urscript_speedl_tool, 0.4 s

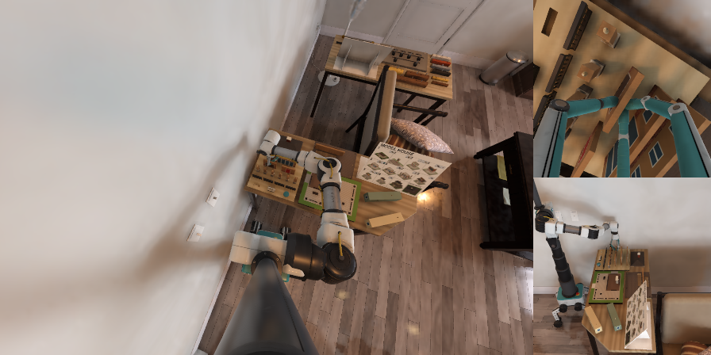R 28 1139 557, 0 100 0, 34 0 94, 5, tips 0 -12 198, 4 6 197, -5 6 197. Base. Camera 1213, 0 93 36, 100 0 0

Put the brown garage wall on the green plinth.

speedl(in_tool([0.000, -0.001, -0.066, 0.00, 0.00, 0.00]), a=5)
rq_move(237)
set_thumb([0.000, 0.003, -0.002])
set_index([0.003, -0.002, 0.000])
set_middle([-0.003, -0.002, 0.000])
set_base([0.000, 0.000, 0.000])
